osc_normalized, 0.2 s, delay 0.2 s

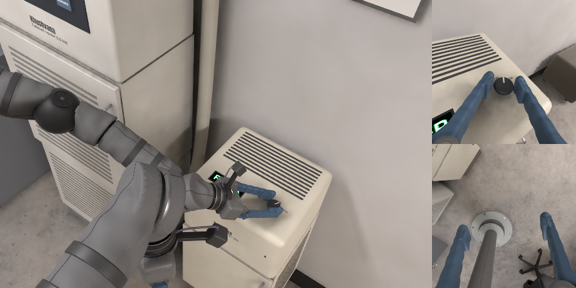R 582 -168 1020, 0 0 -100, 15 -99 0, 124. L 868 134 806, 89 14 -44, 16 -99 0, 36. Camera 609 -486 1710, 11 67 -73, 99 -10 6

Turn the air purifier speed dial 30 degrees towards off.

[0.000, 0.000, 0.000, 0.000, 0.000, 0.000, -1.00, 0.000, -0.003, 0.000, 0.000, 0.000, 0.000, -0.20]
